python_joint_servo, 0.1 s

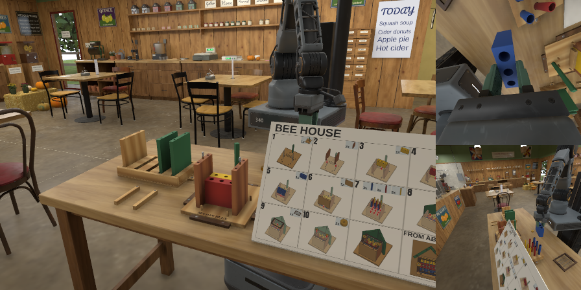R joints -40 14 134 1 32 -49, 304 203 202, 0 1 -100, 100 -4 0, 30. Torso joints 578. Base. Camera 1210 562 468, -74 -59 -33, -62 78 -3
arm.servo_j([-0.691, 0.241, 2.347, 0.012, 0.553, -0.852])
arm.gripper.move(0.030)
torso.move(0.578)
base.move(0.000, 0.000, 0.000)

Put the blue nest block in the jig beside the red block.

arm.servo_j([-0.538, 0.239, 2.258, 0.001, 0.651, -1.040])
arm.gripper.move(0.022)
